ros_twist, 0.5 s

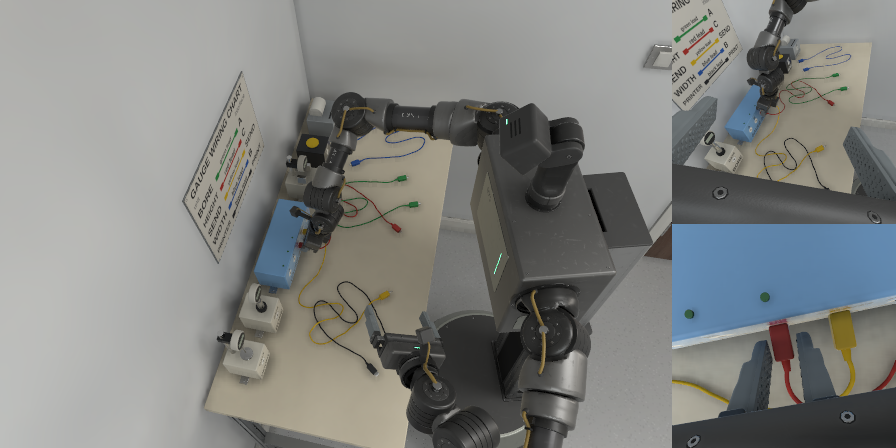R 592 -252 880, 41 -12 -90, -26 -96 0, 23. L 359 191 1330, 17 -92 -36, -91 0 -42, 110. Base. Camera 415 605 2345, 5 -53 -85, -100 4 -8

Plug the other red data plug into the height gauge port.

right_twist: {linear: {x: -0.013, y: 0.004, z: 0.029}, angular: {x: 0.00, y: 0.00, z: 0.00}}
right_gripper: {position: 0.030}
left_twist: {linear: {x: 0.000, y: 0.000, z: 0.000}, angular: {x: 0.00, y: 0.00, z: 0.00}}
left_gripper: {position: 0.110}
cmd_vel: {linear: {x: -0.001, y: 0.000}, angular: {z: 0.000}}
